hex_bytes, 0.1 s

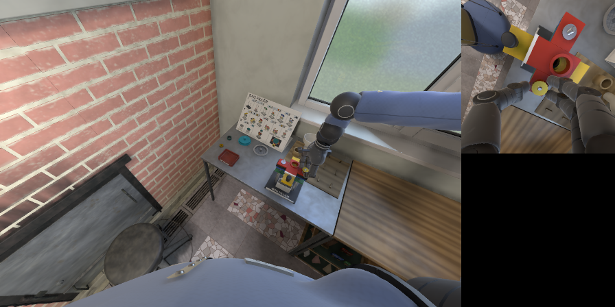R 368 656 439, 0 100 0, 17 0 99, 30, tips 0 -27 177, 15 26 178, -15 26 178. Base. Head 2 50. Camera 1670, 0 77 64, 100 1 0

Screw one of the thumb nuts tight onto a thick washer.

7FD8017FB7E78015BDCC7800800800800800800800800800800800800800800
